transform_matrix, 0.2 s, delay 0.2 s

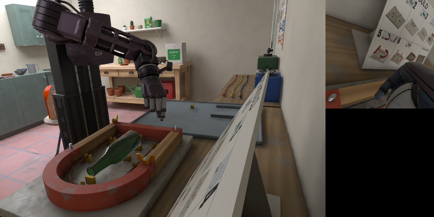R 578 -215 123, 0 -1 -100, 76 -64 1, 5, tips 13 27 103, 13 53 104, 5 36 62, -8 34 55, -18 33 50. Base. Camera 919 -683 321, -55 78 -29, 83 56 -6
matrix: 0.644 0.765 0.004 0.578 0.765 -0.644 -0.005 -0.215 -0.001 0.007 -1.000 0.123; gripper: 0.005; thumb: 0.013 0.027 0.103; index: 0.013 0.053 0.104; middle: 0.005 0.036 0.062; ring: -0.008 0.034 0.055; little: -0.018 0.033 0.050
base: 0.000 0.000 0.000

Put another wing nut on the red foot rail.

matrix: 0.295 0.955 0.001 0.544 0.955 -0.295 0.001 -0.084 0.001 0.001 -1.000 0.114; gripper: 0.016; thumb: 0.013 0.019 0.105; index: 0.013 0.059 0.105; middle: 0.005 0.037 0.062
